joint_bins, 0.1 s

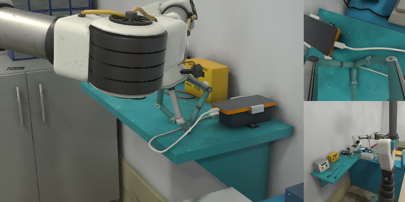R joints 85 49 -81 112 -116 82 61, 571 -137 -17, 37 2 -93, -93 -5 -38, 0, tips 0 -5 168, 6 3 167, -6 2 167. Torso joints 273. Camera 190 -1012 375, 29 91 -31, 95 -31 -1

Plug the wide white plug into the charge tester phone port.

128 126 128 128 128 128 128 0 128 129 128 128 127 127 129 128 127 128
